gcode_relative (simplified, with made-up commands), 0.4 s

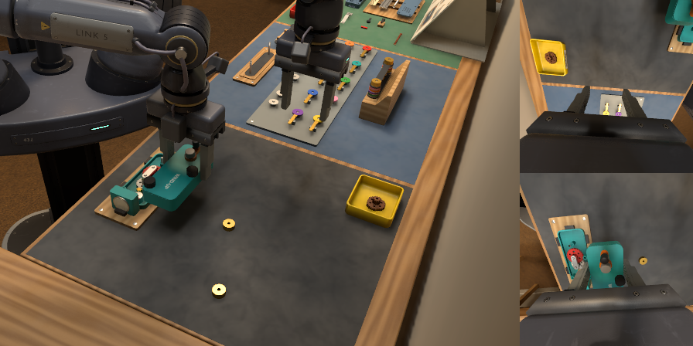R 468 158 75, 0 -1 -100, 74 67 0, 57. L 450 374 132, 0 0 -100, -74 -67 0, 60. Base. Camera 1118 -32 643, -68 34 -65, 39 92 7

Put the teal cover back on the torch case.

T1 G91 G1 X-13.6 Y16.4 Z0.6 A0.0 B0.0 C0.0 S52.5
